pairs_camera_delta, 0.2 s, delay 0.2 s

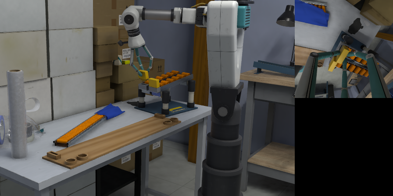R -18 -128 2007, 22 87 44, 68 -46 57, 18, tips 0 -20 199, 9 9 197, -9 9 197. Base. Camera 1307, 2 -97 -24

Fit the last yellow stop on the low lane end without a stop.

position x=+0 y=+3 z=+1 rotation rx=-0.4 ry=-0.2 rz=+0.6 grip=-15 thumb thumb_x=+0 thumb_y=+10 thumb_z=-3 index index_x=-6 index_y=-6 index_z=-3 middle middle_x=+5 middle_y=-6 middle_z=-2 | base forward=+0 left=+0 turn_left=+0.0
